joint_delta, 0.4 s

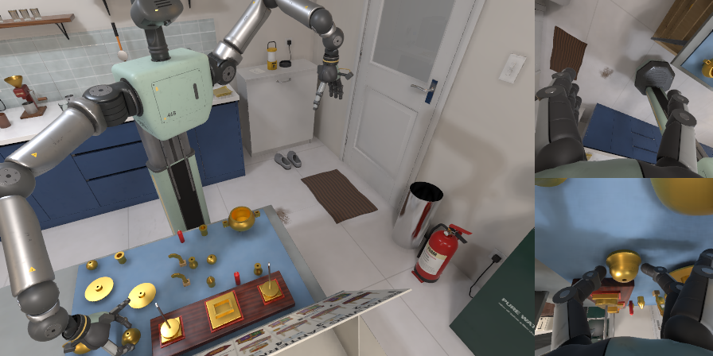R joints 79 68 -126 63 -32 41 -62, 477 -538 35, 15 45 -88, -94 33 0, 51, tips 0 -35 145, 23 102 130, 0 33 147, -23 102 130. L joints -12 137 6 103 -66 41 -150, 456 470 427, 0 0 -100, 0 -100 0, 126, tips 0 76 145, 23 -74 147, 0 -74 147, -23 -74 147. Torso joints 827. Base. Camera 1039 -488 906, -55 55 -63, 73 68 -3

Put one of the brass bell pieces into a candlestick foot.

R500504503507501491504485t500508500i500501499m500492500r500501499 B500500500
